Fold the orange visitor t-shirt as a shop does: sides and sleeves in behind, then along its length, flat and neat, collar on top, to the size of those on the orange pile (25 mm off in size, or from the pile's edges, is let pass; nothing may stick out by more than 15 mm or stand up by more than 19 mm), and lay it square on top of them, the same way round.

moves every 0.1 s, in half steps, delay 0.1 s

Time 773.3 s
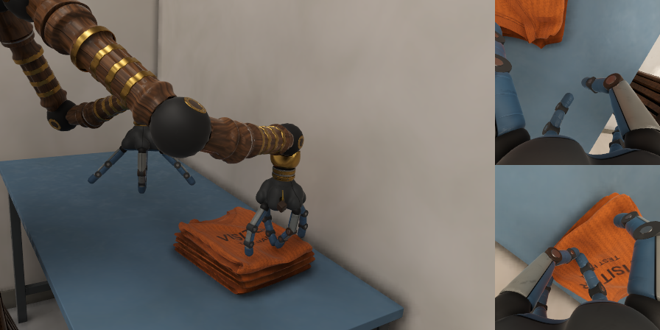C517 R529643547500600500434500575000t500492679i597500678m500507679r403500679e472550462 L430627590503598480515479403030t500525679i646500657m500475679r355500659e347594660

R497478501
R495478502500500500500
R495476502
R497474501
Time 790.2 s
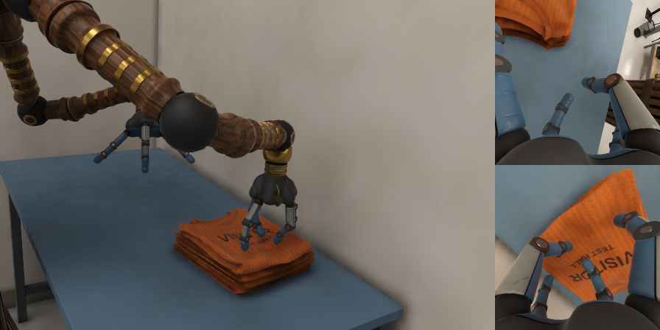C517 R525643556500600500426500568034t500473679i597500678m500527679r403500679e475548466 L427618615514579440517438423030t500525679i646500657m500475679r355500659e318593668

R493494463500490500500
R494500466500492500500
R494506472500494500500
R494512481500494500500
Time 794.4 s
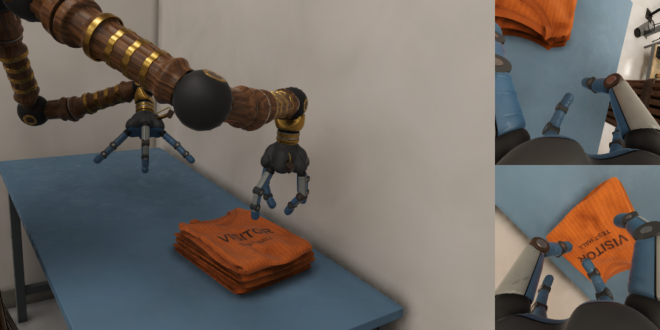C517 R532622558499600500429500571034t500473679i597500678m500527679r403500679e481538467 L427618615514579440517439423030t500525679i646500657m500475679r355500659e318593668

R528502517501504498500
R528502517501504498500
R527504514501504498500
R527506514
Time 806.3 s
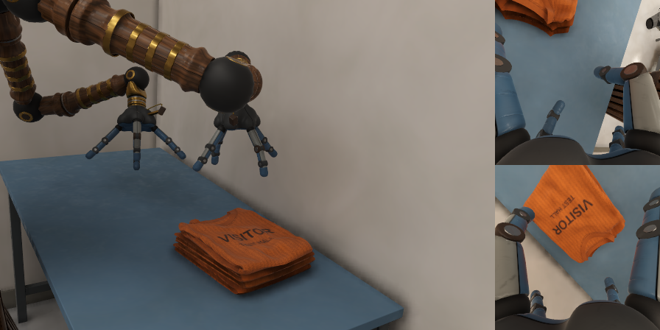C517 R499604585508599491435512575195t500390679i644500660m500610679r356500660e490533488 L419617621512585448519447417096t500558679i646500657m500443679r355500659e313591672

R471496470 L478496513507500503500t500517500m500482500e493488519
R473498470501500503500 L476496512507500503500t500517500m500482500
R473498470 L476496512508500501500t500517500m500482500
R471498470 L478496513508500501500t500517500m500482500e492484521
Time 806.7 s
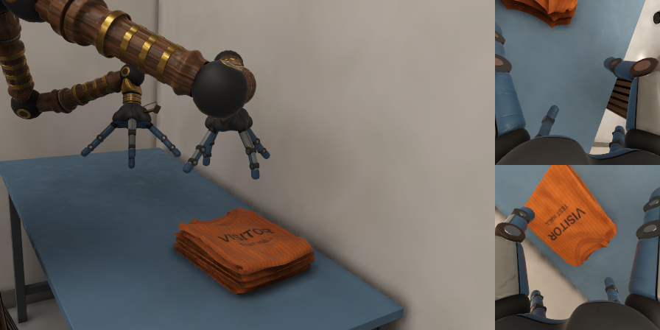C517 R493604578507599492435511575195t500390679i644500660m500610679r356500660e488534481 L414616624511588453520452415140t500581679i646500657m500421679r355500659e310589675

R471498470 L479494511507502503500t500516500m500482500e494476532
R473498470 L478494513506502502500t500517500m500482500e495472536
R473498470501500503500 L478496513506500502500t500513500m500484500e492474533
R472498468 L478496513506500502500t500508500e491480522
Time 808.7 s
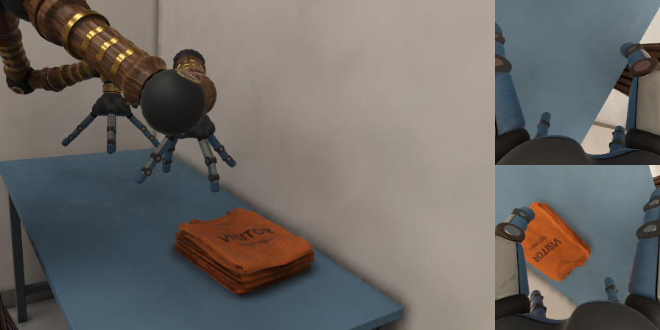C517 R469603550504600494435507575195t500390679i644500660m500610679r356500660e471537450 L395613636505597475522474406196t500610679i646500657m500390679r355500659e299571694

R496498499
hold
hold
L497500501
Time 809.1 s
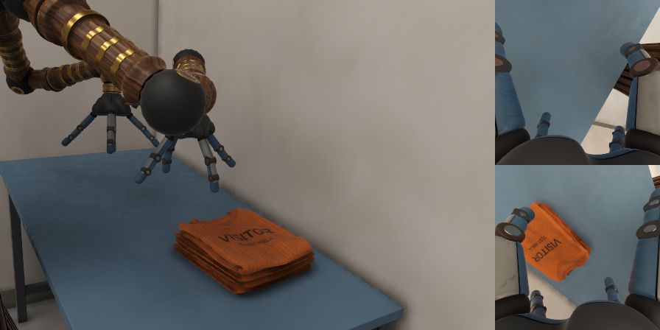C517 R469603549504600494435507575195t500390679i644500660m500610679r356500660e470537450 L395613636505597475522474406196t500610679i646500657m500390679r355500659e299571694

hold
hold
hold
hold
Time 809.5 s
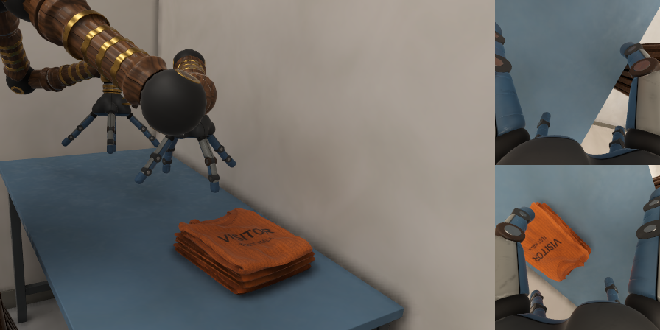C517 R469603550504600494435507575195t500390679i644500660m500610679r356500660e470537450 L395613636505597475522474406196t500610679i646500657m500390679r355500659e298571694

hold
hold
hold
hold
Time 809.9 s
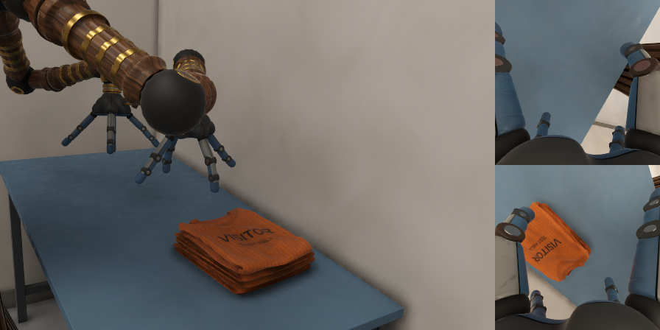C517 R469603550504600494435507575195t500390679i644500660m500610679r356500660e470537450 L395613636505597475522474406196t500610679i646500657m500390679r355500659e298571694

done
